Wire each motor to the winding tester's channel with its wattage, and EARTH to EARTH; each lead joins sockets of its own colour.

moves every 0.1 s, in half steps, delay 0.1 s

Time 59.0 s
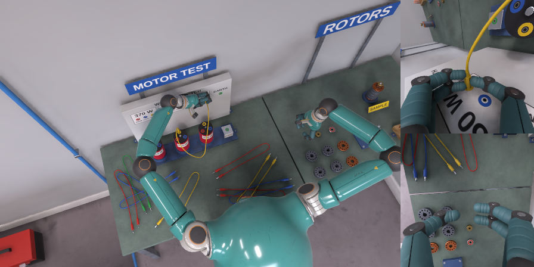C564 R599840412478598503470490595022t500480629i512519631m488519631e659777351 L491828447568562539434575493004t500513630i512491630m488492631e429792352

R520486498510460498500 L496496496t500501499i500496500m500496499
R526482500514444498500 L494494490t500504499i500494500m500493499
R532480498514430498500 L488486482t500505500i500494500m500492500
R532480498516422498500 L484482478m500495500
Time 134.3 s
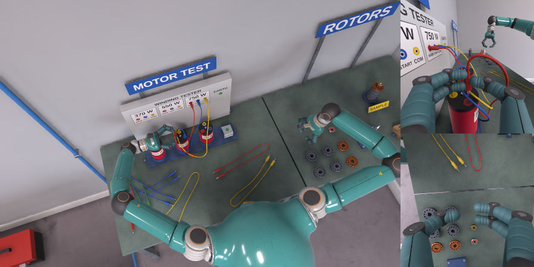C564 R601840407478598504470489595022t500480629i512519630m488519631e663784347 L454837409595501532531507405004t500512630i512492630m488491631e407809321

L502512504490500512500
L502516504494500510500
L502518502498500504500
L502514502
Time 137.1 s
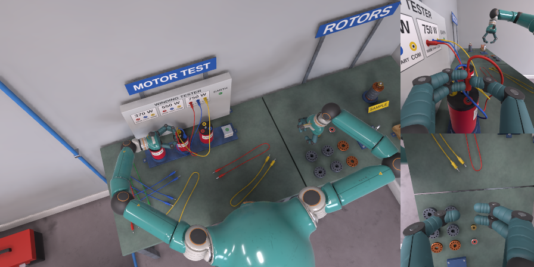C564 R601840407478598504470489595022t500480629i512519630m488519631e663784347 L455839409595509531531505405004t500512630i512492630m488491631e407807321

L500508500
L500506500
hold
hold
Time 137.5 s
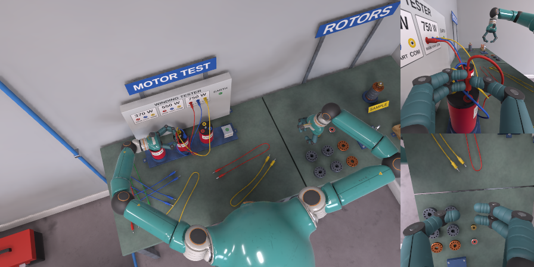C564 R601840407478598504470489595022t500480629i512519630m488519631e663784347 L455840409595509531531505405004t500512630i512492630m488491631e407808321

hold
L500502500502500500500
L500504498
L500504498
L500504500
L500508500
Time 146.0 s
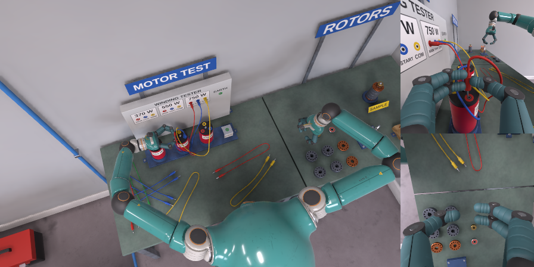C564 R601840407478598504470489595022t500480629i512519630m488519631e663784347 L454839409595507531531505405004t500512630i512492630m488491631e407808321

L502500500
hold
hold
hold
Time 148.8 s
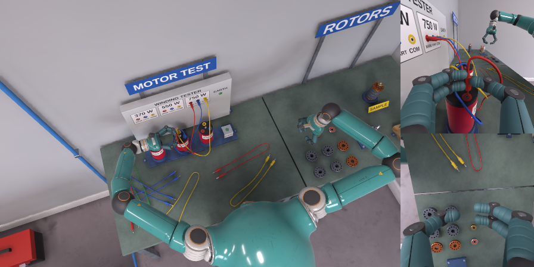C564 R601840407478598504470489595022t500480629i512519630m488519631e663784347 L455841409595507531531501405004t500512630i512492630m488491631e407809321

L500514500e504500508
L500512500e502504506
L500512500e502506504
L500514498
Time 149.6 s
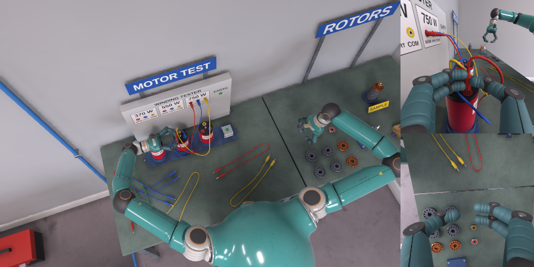C564 R601840407478598504470489595022t500480629i512519630m488519631e663784347 L455844409595507531531502405004t500512630i512492630m488491631e408810323

L500504500498500504500
L500504500498500504500
hold
hold
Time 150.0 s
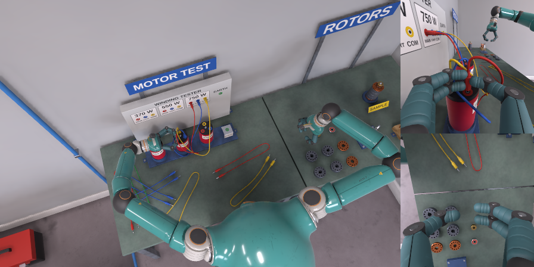C564 R601840407478598504470489595022t500480629i512519630m488519631e663784347 L455844409595509531531501405004t500512630i512492630m488491631e408809323

L500510500
L500516500
L500520500
L500524500
L502526500
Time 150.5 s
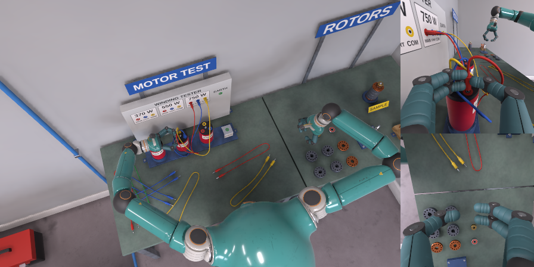C564 R601840406478597504470489595022t500480629i512519630m488519631e663784347 L455845409595508531531502405004t500512630i512492630m488491631e408810323

L502528500
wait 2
L502528500
L502530500
L502532500
L502534500
hold
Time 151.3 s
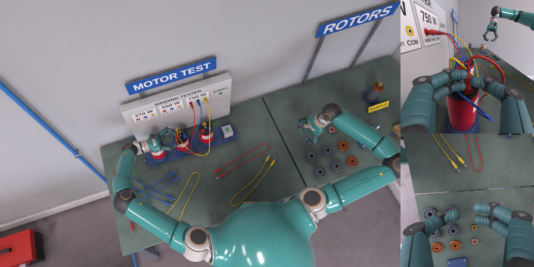C564 R601840406478597504470489595022t500480629i512519630m488519631e663784347 L455845409595508531531502405004t500512630i512492630m488491631e408810323

hold
L502524500t500479484i500516490m500518488
L502514500t500478483i500517489m500519487
L502506500
L502498500
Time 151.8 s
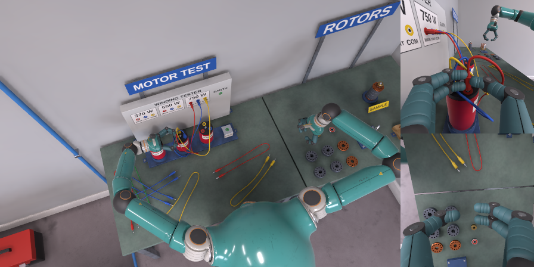C564 R601840406478598504470489595022t500480629i512519630m488519631e663784347 L455845409595509531531501405003t500512630i512492630m488491631e408810323

L502496500t500484488i500512493m500514491
Lt500495495i500501497m500502496
Lt500504499i500493500m500494499
Lt500505500i500491501m500493500
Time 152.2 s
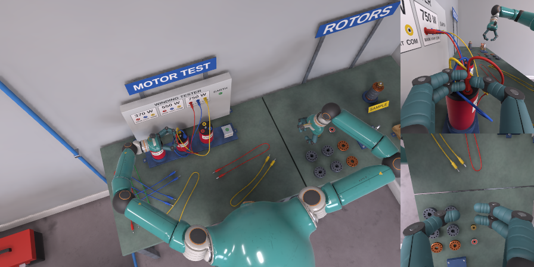C564 R601840407478598504470489595022t500480629i512519630m488519631e663784347 L455845409595509531531501405005t500512629i512491629m488490631e408809322

Lt500506501i500491502m500494500
Li500496501m500495501
Lt500501500i500499500
Li500501500
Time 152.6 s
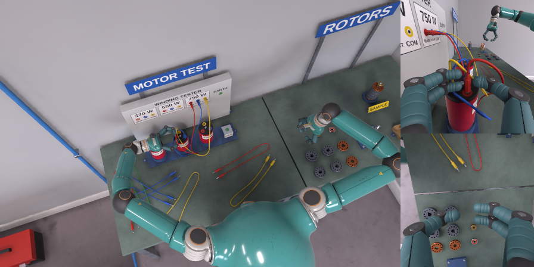C564 R601840407478598504470489595022t500480629i512519630m488519631e663784347 L455844409595509531531501405018t500518629i512483631m488483630e408809322

L500500500t500499500m500498500
L500498500
L500496500m500499500
hold
Lm500500501
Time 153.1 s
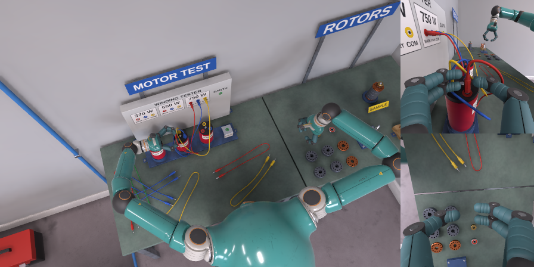C564 R601840407478598504470489595022t500480629i512519630m488519631e663784347 L455844409595509531531501405017t500517629i512484631m488482630e408809322

Lt500496500i500504500m500503500
Lt500495500i500505500m500505500
Li500505500m500505500
Lt500501500i500505500m500505500
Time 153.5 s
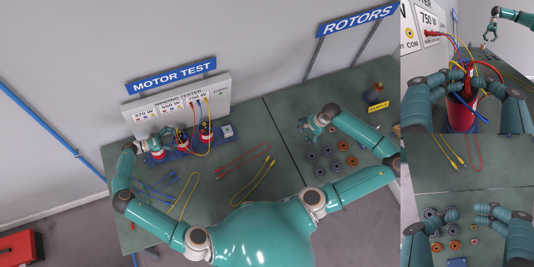C564 R601840407478598504470489595022t500480629i512519630m488519631e663784347 L455844409595509531531501405010t500514630i512487631m488486631e408809322

Li500505500m500505500
Lt500502500i500505500m500501500
Li500506500m500499500
Li500503499
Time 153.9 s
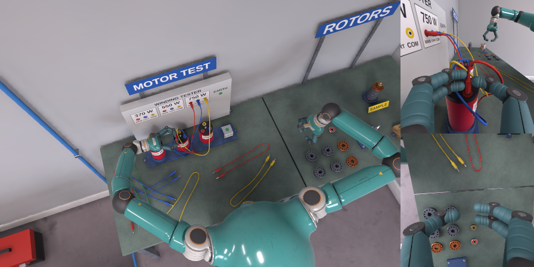C564 R601840407478598504470489595022t500480629i512519630m488519631e663784347 L455844409595509531531501405008t500516630i512492632m488488631e408809322

Lt500491495i500507495m500508496
Lt500482489i500513491m500515492
Lt500478484i500517487m500519488
Lt500479485i500518487m500518489
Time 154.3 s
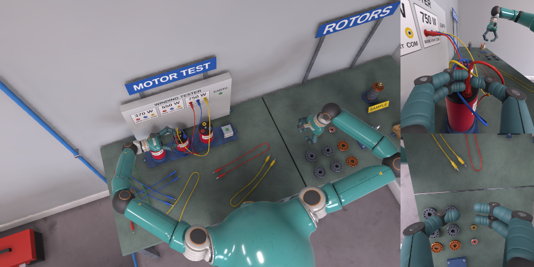C564 R601840407478598504470489595022t500480629i512519630m488519631e663784347 L455844409595509531531501405004t500513628i512494630m488490630e408809322

Li500518488
hold
Lt500479485
Lm500519488
L500506500
L500514500
L500518500
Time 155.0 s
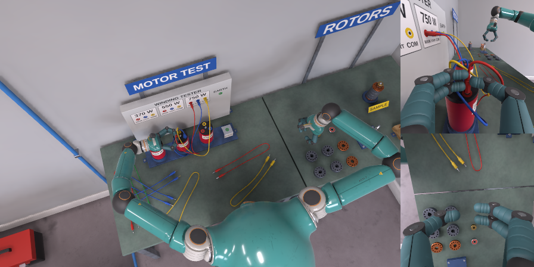C564 R601840407478598504470489595022t500480629i512519630m488519631e663784347 L455844409595509531531501405003t500512629i512494631m488491630e408809322

L498522500
L500524500
L500522500
L500522500
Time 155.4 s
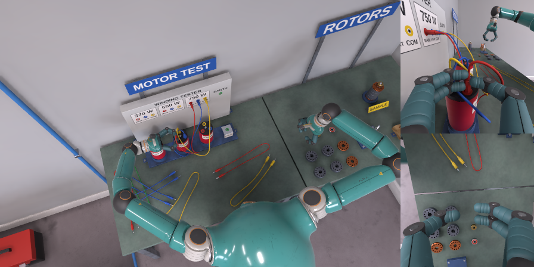C564 R601840406478597504470489595022t500480629i512519630m488519631e663784347 L455845409595508531531502405003t500512629i512494631m488491631e408810323

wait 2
L500512500
L500504500
L500500500
L500498500
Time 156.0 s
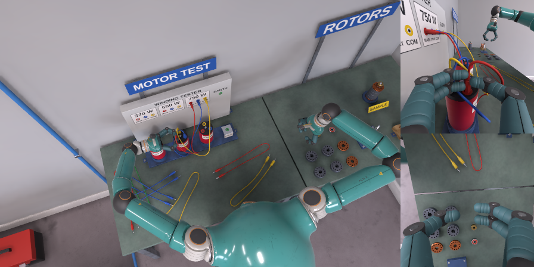C564 R601840407478598504470490595022t500480629i512519630m488519631e663784347 L455845409595509531531501405003t500512629i512494631m488491631e408810322

hold
Lt500479484i500519487m500520487
hold
hold
L502498500
L502496500
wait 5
L502494500
hold
hold
Lt500480485i500517488m500518488
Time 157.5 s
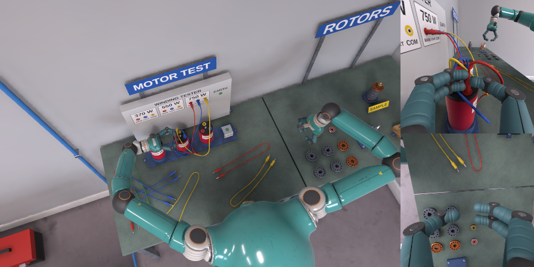C564 R601840407478598504470489595022t500480629i512519630m488519631e663784347 L455845409595509531531501405003t500512629i512494631m488491631e408809322

L502496500t500488492i500508494m500509494
L498494500t500500498i500496498m500498498
L494490498t500502501i500494500m500497500
L484488494t500509501i500487500m500490500
L472492490t500509501m500489501
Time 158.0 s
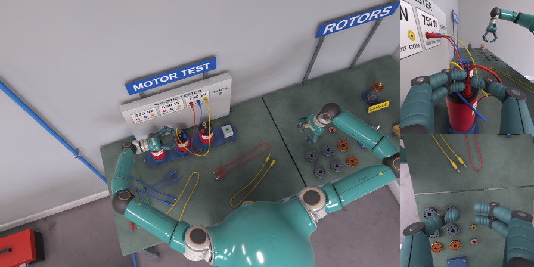C564 R601840407478597504470489595022t500480629i512519630m488519631e663784347 L454842409595508531531501405007t500514629i512490630m488488630e408809322

L460482486502500502500t500506500i500493500m500493500
L454472482508502508500t500501500i500498500m500498500
L456478470530508522500m500501500
L462490458552514539500
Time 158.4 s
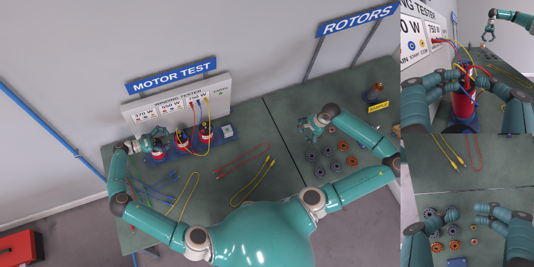C564 R601840407478598504470489595022t500480629i512519630m488519631e663784347 L446838405595512530530508405023t500521629i512481630m488480631e406806319

L470506452562520545500e486474464
L479518450564524547500e488472464
L482522452564528547500e488482466
L482520454566534547500e490486464
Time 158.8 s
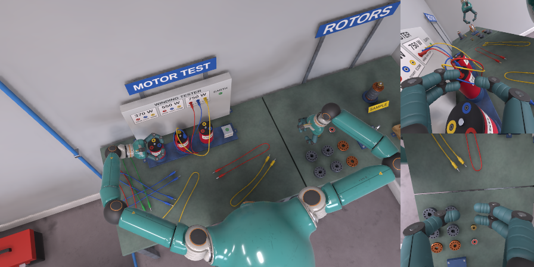C564 R601840407478598504470489595022t500480629i512519630m488519631e663784347 L439841393591532525500561421022t500520630i512481630m488481631e403800309

L482520456564538545500e492486468
L482518456562540543500
L484518458560544541500
L484518460558548541500
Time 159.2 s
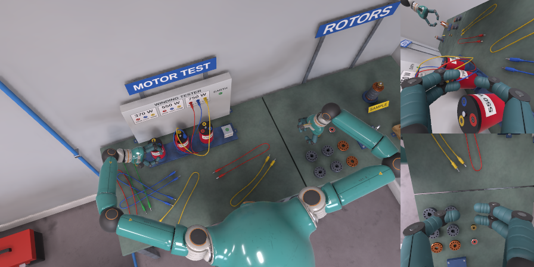C564 R601840407478598504470489595022t500480629i512519630m488519631e663784347 L435845384585549519462582457022t500520630i512481630m488481631e401798303

L486518460556552539500
L486518460554556537500
L486518460552558535500
L486516462550560533500
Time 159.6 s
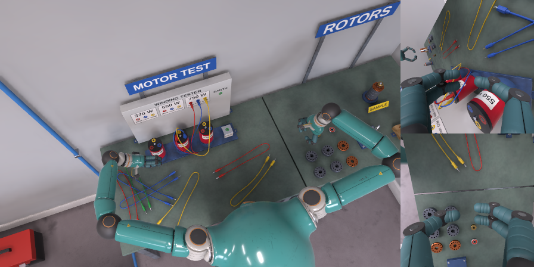C564 R601840407478598504470489595022t500480629i512519630m488519631e663784347 L432849375574566511433574512022t500520630i512481630m488481631e401796297

L484518460546564532500
L486518460544568530500
L486518462540570528500
L486518462538572526500
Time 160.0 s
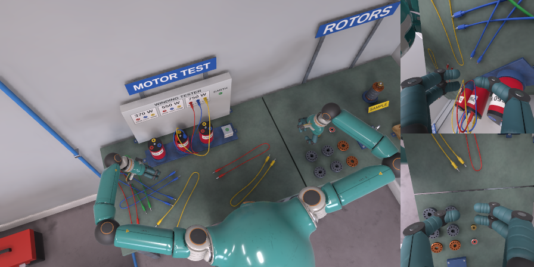C564 R601840407478598504470489595022t500480629i512519630m488519631e663784347 L429854367561579503439544566022t500520630i512481630m488481631e400794292

L486518460534574526500
L486518460530576524500e502486480
L486518460528578522500
L486518460524580520500
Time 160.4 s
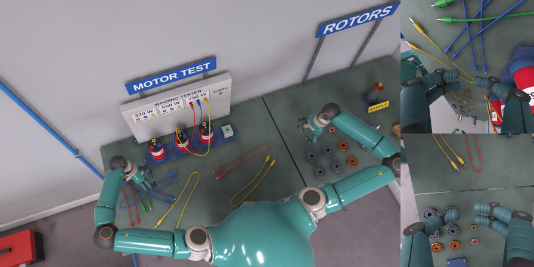C564 R601840407478598504470490595022t500480629i512519630m488519631e663784347 L425858357541591494488512599022t500520630i512481630m488481631e400792286

L486520456520580518500
L486520456516582516500
L484522456512582516500
L484524456508582514500
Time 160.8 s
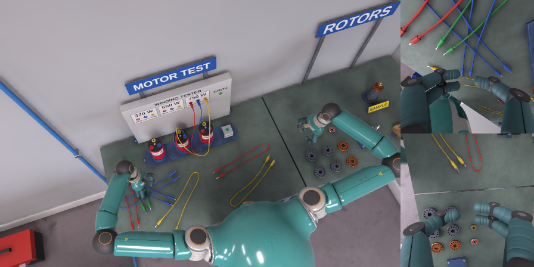C564 R601840407478598504470489595022t500480629i512519630m488519631e663784347 L422862348525596487540502592022t500520630i512481630m488481631e400791283

L482528454504584512500
L484534456500582512500
L488540464498572510500
L492542476496560506500
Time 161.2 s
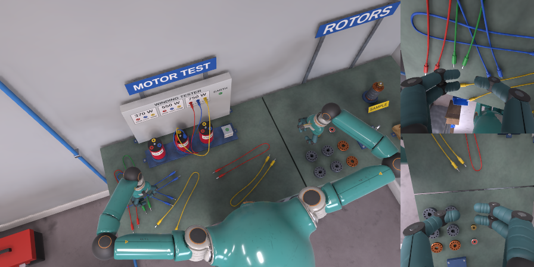C564 R601840407478598504470489595022t500480629i512519630m488519631e663784347 L418869338505598480585506552022t500520630i512481630m488481631e401791279

L496538486496534502500
L498530494498512502500
L500518498
L500508500
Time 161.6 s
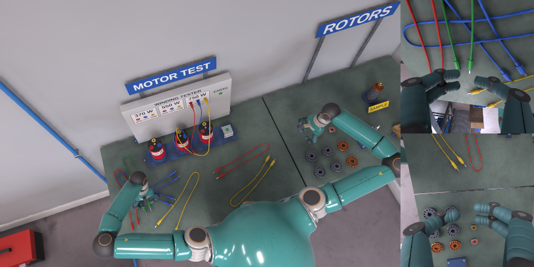C564 R601840407478598504470489595022t500480629i512519630m488519631e663784347 L417877335498597477594509532022t500520630i512481630m488481631e400793281

L500504500
hold
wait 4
L498502500
hold
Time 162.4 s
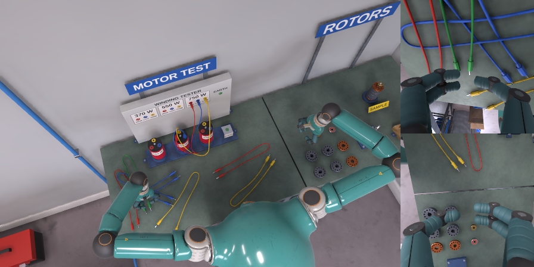C564 R601840407478598504470489595022t500480629i512519630m488519631e663784347 L417877335498597477594509533022t500520630i512481630m488481631e400793281

hold
hold
L500506502
L500514506
L500520512
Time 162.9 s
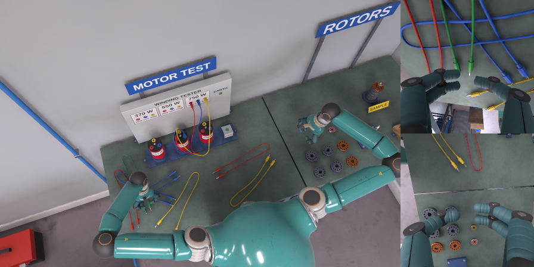C564 R601840407478598504470489595022t500480629i512519630m488519631e663784347 L417878336498597477594509533022t500520630i512481630m488481631e400793281

L500520516
L502522512
L500522506
L500522500500500498500
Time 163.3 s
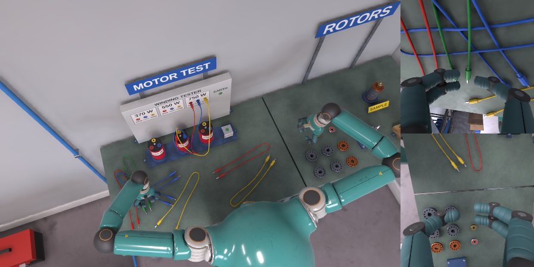C564 R601840407478598504470489595022t500480629i512519630m488519631e663784347 L417883338498597477594509533022t500520630i512481630m488481631e399796285

L500520496
L502518496
L504512498
L508508500
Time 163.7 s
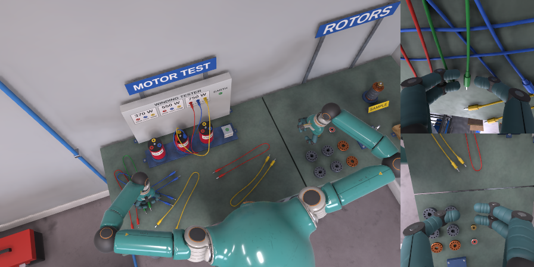C564 R601840407478598504470489595022t500480629i512519630m488519631e663784347 L417887338499597477594508533022t500520630i512481630m488481631e399798286

L510506500
L510506502
L510506504
L514506504
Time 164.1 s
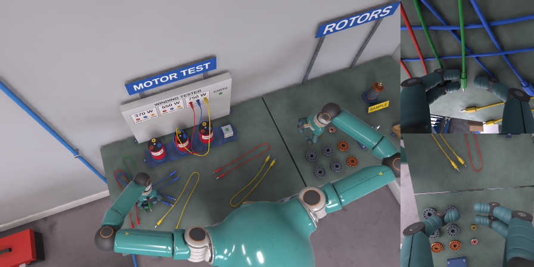C564 R601840407478598504470489595022t500480629i512519630m488519631e663784347 L418888338499597477594509533021t500519629i512480630m488481630e399798287

L516506506t500502501
L514506506i500501501
L508504504t500503502
L504504502500502500500
